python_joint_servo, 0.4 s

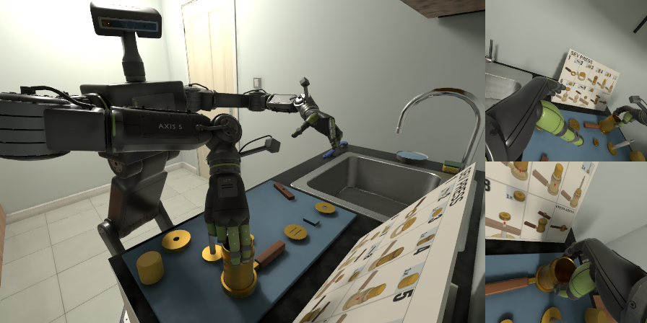R joints 98 34 -104 96 61 -95 114, 552 -208 111, 1 0 -100, 62 -79 1, 53, tips 15 11 124, 24 79 125, 6 80 125, -10 43 56, -22 41 51. L joints 78 58 -76 87 -50 35 -157, 582 170 235, -7 -90 -43, -100 7 0, 96, tips 15 12 123, 21 -106 124, 4 -106 125, -13 -107 122, -28 -104 102. Torso joints 474. Base. Camera 743 -487 420, -49 79 -37, 85 52 -3
right.servo_j([1.711, 0.586, -1.814, 1.671, 1.071, -1.657, 1.997])
right.gripper.move(0.053)
right.move_thumb(0.015, 0.011, 0.124)
right.move_index(0.024, 0.079, 0.125)
right.move_middle(0.006, 0.080, 0.125)
right.move_ring(-0.010, 0.043, 0.056)
right.move_little(-0.022, 0.041, 0.051)
left.servo_j([1.364, 1.013, -1.322, 1.519, -0.869, 0.611, -2.735])
left.gripper.move(0.096)
left.move_thumb(0.015, 0.012, 0.123)
left.move_index(0.021, -0.106, 0.124)
left.move_middle(0.004, -0.106, 0.125)
left.move_ring(-0.013, -0.107, 0.122)
left.move_little(-0.028, -0.104, 0.102)
torso.move(0.474)
base.move(0.000, 0.000, 0.000)

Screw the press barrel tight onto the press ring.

right.servo_j([1.754, 0.319, -1.975, 1.239, 1.505, -1.854, 2.547])
right.gripper.move(0.038)
right.move_thumb(0.018, 0.038, 0.119)
right.move_index(0.023, 0.066, 0.123)
right.move_middle(0.006, 0.065, 0.122)
right.move_ring(-0.011, 0.043, 0.056)
right.move_little(-0.021, 0.041, 0.051)
left.servo_j([1.363, 1.012, -1.322, 1.518, -0.868, 0.611, -2.735])
